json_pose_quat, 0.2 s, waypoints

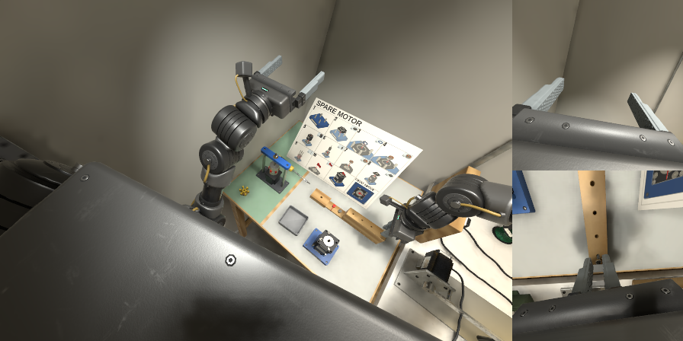R 473 -302 93, 0 0 -100, 99 -12 0, 17. L 544 138 522, 93 -30 20, -32 -95 7, 110. Base. Camera 113 31 770, 48 24 -85, 44 -90 0
{"right": {"position": [0.473, -0.302, 0.093], "rotation": [0.000, 0.749, 0.663, 0.001], "gripper": 0.017}, "left": {"position": [0.544, 0.138, 0.522], "rotation": [0.147, 0.627, -0.073, 0.762], "gripper": 0.110}, "base": [0.000, 0.000, 0.000]}

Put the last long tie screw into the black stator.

{"right": {"rotation": [0.001, 0.749, 0.663, 0.001], "gripper": 0.000}, "base": [0.000, 0.000, 0.001]}
